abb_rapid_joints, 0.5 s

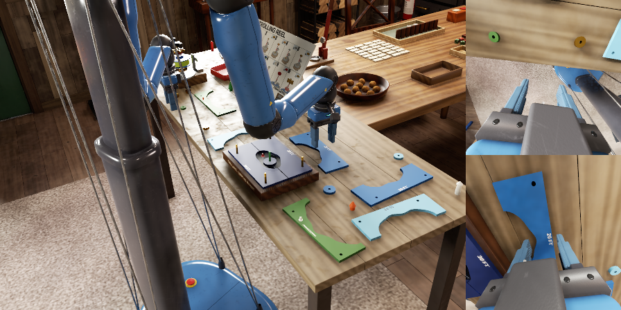R joints -4 7 89 0 -96 -62, 481 -190 39, 0 0 -100, 91 -41 0, 53. L joints 33 -16 124 0 -108 -58, 289 351 103, 0 0 -100, -42 -91 0, 59. Torso joints 777. Base. Camera -600 -900 830, 57 61 -54, 69 -72 -8
T_ROB_R: MoveAbsJ [-3.7,7.3,88.9,-0.1,-96.1,-61.9], vmax, fine, tool0;
T_ROB_R: g_MoveTo 52.8;
T_ROB_L: MoveAbsJ [33.1,-15.9,124.2,0.2,-108.3,-57.8], vmax, fine, tool0;
T_ROB_L: g_MoveTo 58.9;
Set_torso [776.7];
Set_base [0.0,0.0,0.0];

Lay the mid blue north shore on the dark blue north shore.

T_ROB_R: MoveAbsJ [-3.8,7.4,84.1,-0.1,-91.5,-61.8], vmax, fine, tool0;
Set_base [0.0,-0.1,0.0];
